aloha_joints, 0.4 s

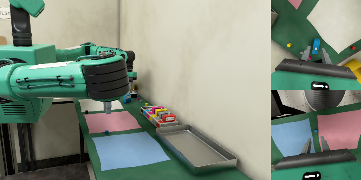R joints 100 36 -90 130 100 -89 80, 400 -98 111, 0 0 -100, -23 97 0, 34. L joints 101 64 -99 114 94 -89 98, 517 335 79, 0 0 -100, -74 67 1, 39. Torso joints 503. Base. Camera 409 -997 428, 12 96 -25, 99 -11 2
[1.761, 1.122, -1.728, 1.992, 1.648, -1.553, 1.703, 0.36, 1.752, 0.629, -1.577, 2.264, 1.744, -1.555, 1.403, 0.31, 0.503, 0.000, 0.000, 0.000]

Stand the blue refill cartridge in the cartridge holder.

[1.717, 1.122, -1.741, 1.992, 1.610, -1.514, 1.697, 0.36, 1.752, 0.629, -1.577, 2.264, 1.744, -1.555, 1.404, 0.31, 0.503, 0.000, 0.000, 0.000]
